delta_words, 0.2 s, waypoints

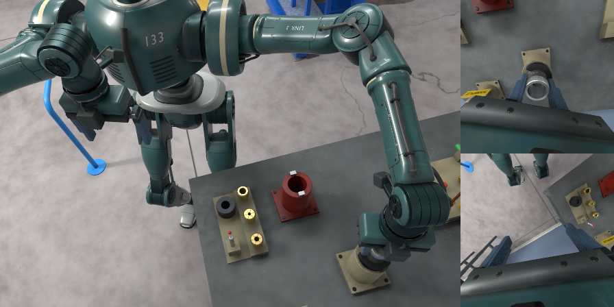R -272 511 399, 0 100 0, 99 0 -14, 110. L 227 670 206, 0 100 0, 99 0 -13, 40. Base. Camera 810, -8 83 56, 100 9 0

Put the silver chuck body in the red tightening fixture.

R left 1 up 1 away 1 tipaway 0 L left 1 up 38 cw 1 close 12 B501500500
